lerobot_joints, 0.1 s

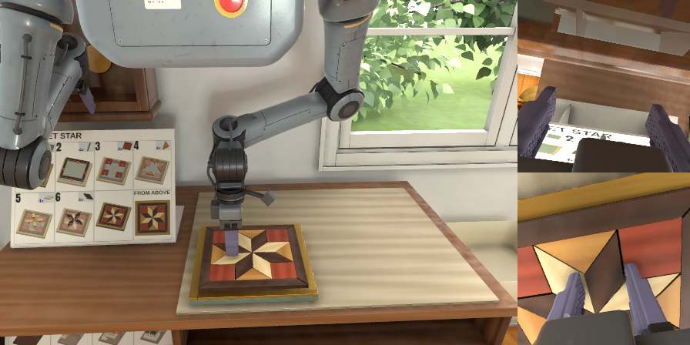R joints 36 15 -111 107 -71 -59 92, 81 -40 51, -2 0 -100, 100 -1 -2, 43. L joints -18 14 8 144 84 -105 -77, 336 381 323, 56 0 -83, 0 -100 0, 94. Torso joints 567. Base. Camera -678 -65 595, 90 -5 -42, -5 -100 0
{"right_j1.pos": 35.5, "right_j2.pos": 14.7, "right_j3.pos": -111.0, "right_j4.pos": 106.9, "right_j5.pos": -71.2, "right_j6.pos": -59.5, "right_j7.pos": 92.1, "right_grip.pos": 46, "left_j1.pos": -17.7, "left_j2.pos": 14.4, "left_j3.pos": 7.8, "left_j4.pos": 143.7, "left_j5.pos": 83.6, "left_j6.pos": -105.3, "left_j7.pos": -76.7, "left_grip.pos": 100, "t1.pos": 566.6, "forward.pos": 0.0, "left.pos": 0.0, "turn_left.pos": 0.0}

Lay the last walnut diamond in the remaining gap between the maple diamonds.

{"right_j1.pos": 35.5, "right_j2.pos": 14.8, "right_j3.pos": -110.5, "right_j4.pos": 107.6, "right_j5.pos": -72.7, "right_j6.pos": -59.5, "right_j7.pos": 93.3, "right_grip.pos": 56, "left_j1.pos": -17.7, "left_j2.pos": 14.4, "left_j3.pos": 7.8, "left_j4.pos": 143.6, "left_j5.pos": 83.6, "left_j6.pos": -105.2, "left_j7.pos": -76.7, "left_grip.pos": 100, "t1.pos": 566.6, "forward.pos": -0.1, "left.pos": -0.1, "turn_left.pos": 0.0}
